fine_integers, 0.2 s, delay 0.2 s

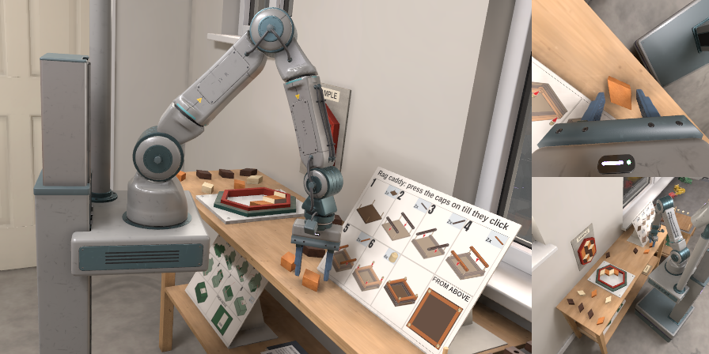R 409 -169 32, 0 0 -100, -88 47 0, 57. Base. Camera -51 -1260 585, 28 92 -27, 96 -26 9
40929,-16870,3203,-16216,26887,61,5688,0,0,0

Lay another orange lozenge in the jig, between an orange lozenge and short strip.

40924,-16852,3215,-16205,26867,-81,2888,0,1,0
